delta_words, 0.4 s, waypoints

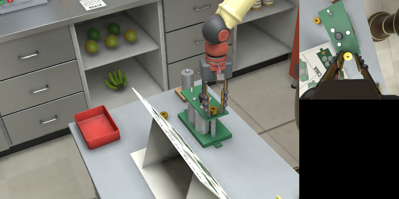R 139 821 1023, -1 100 0, 100 1 8, 38. Base. Camera 968, -5 60 80, 100 9 0

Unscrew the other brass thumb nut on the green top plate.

R left 2 cw 12 close 18
